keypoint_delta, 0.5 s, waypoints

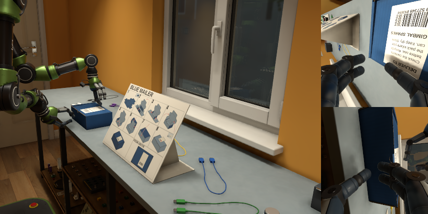R -460 487 1439, 64 34 69, 28 -94 20, 11, tips 0 -14 145, 12 14 146, -12 14 146. L -313 408 1525, 43 64 -63, -36 77 53, 33, tips 0 26 145, 12 -24 147, -12 -24 147. Base. Camera 533, 1 28 96, 100 -2 0

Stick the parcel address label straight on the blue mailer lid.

R500500500499505499501496501t500500500i500500500m500500500 L495523497500498501497506505t500500500i500500500m500500500 B500500500
